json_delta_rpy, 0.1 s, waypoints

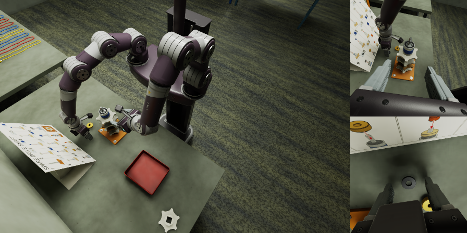R 522 -273 25, 0 0 -100, 6 -100 0, 67. L 394 -1 335, -2 -82 -58, -100 2 -1, 71. Base. Camera 585 408 1001, -45 -27 -85, -57 82 4

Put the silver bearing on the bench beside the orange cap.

{"right": {"position": {"x": -7.3, "y": 13.8, "z": 60.1}, "rotation": {"roll": -0.3, "pitch": 0.2, "yaw": 0.5}}, "left": {"position": {"x": -0.7, "y": 0.9, "z": 0.2}, "rotation": {"roll": 0.1, "pitch": -0.3, "yaw": 0.6}}, "base": {"forward": 0.3, "left": -0.2, "turn_left": 0.0}}
